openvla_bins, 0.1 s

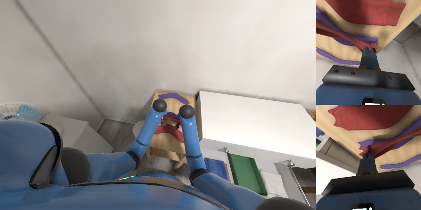R 187 114 740, 18 36 92, -83 -44 34, 3. L 5 75 771, -2 32 95, -100 7 -5, 3. Base. Head 11 52. Camera 1054, 0 -62 -78

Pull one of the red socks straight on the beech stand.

128 129 128 128 128 128 0 128 129 128 128 128 128 0 128 128 128 128 128
